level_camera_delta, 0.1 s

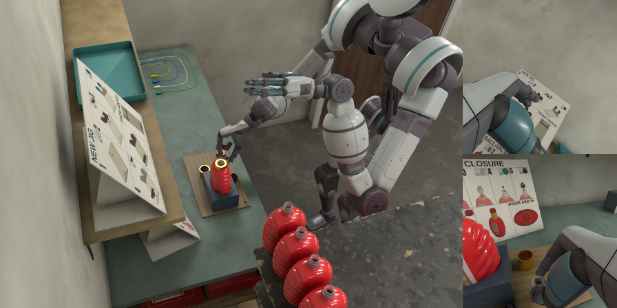R 14 1306 1205, -14 86 -49, -97 -1 25, 8, tips 21 37 154, 24 75 155, 9 54 92. L 107 805 1069, -91 14 39, 41 35 84, 119, tips 21 14 152, 30 -130 154, 6 -130 154. Base. Camera 2188, 2 73 68, 100 -3 0

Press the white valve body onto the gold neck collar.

R498454487501500499492t503523492i504478491m500500496 L500500500 B500500500
